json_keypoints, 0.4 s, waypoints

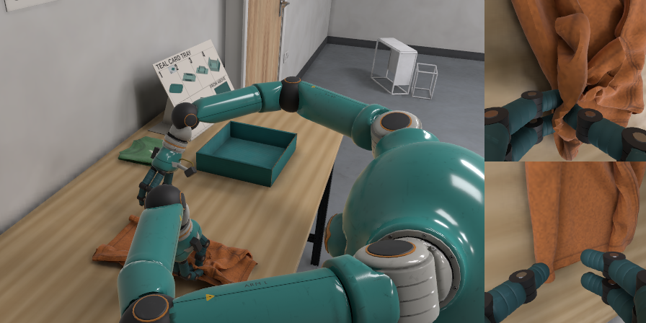R 640 -124 887, 26 40 -88, 9 89 44, 27, tips 0 -23 145, 12 22 147, -12 21 147. L 452 34 857, -11 -37 -92, -27 -88 38, 0, tips 0 5 141, 12 -8 144, -12 -7 144. Base. Camera 157 742 1548, 24 -84 -48, -96 -29 3
{"right": {"points": [609.2, -172.5, 992.4, 638.1, -145.1, 876.7, 642.3, -102.9, 897.4], "thumb": [0.0, -22.8, 145.5], "index": [11.5, 21.6, 146.8], "middle": [-11.5, 21.5, 146.7]}, "left": {"points": [464.9, 77.6, 967.7, 449.5, 24.7, 860.7, 454.9, 42.3, 853.0], "thumb": [0.0, 4.9, 141.2], "index": [11.5, -7.7, 144.5], "middle": [-11.5, -7.3, 144.3]}, "base": [0.0, 0.0, 0.000]}

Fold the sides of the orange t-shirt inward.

{"right": {"points": [609.2, -172.5, 992.4, 638.1, -144.9, 876.9, 642.2, -102.9, 897.5], "thumb": [0.0, -22.1, 145.4], "index": [11.5, 21.1, 146.6], "middle": [-11.5, 21.7, 146.7]}, "left": {"points": [452.5, 32.1, 983.4, 446.2, 7.4, 865.7, 451.5, 27.1, 863.1], "thumb": [0.0, -15.9, 128.2], "index": [11.5, 11.1, 134.9], "middle": [-11.5, 11.6, 134.3]}, "base": [-0.1, -0.2, 0.000]}
